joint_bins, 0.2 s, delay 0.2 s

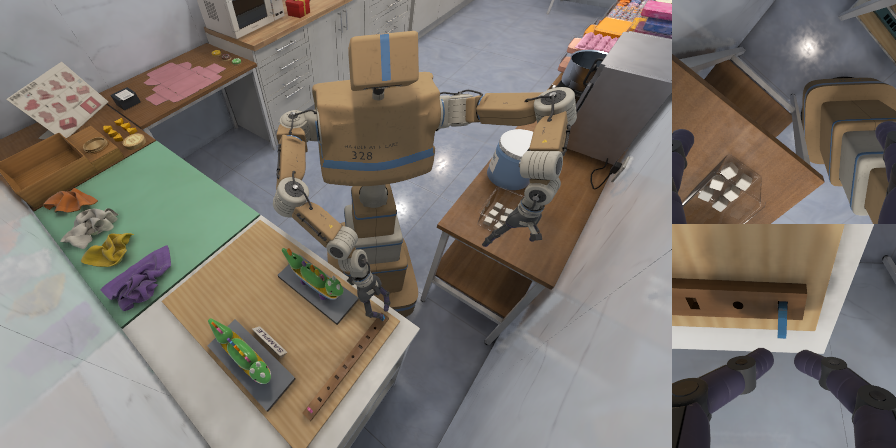R joints 88 10 -114 66 -36 -1 16, 551 -58 886, 35 36 -87, -70 71 1, 14, tips 0 -16 146, 0 15 146. L joints 123 38 -126 89 -76 25 -134, 430 360 1042, 0 0 -100, 0 -100 0, 126, tips 0 75 146, 0 -74 147. Torso joints 545. Base. Camera 971 -183 1915, -62 0 -79, 9 99 -7

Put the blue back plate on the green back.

128 129 128 129 128 128 128 29 128 128 128 128 128 128 128 128 128 128 128 128 128 255 128 128 128 128 128 128 128 128 128 128
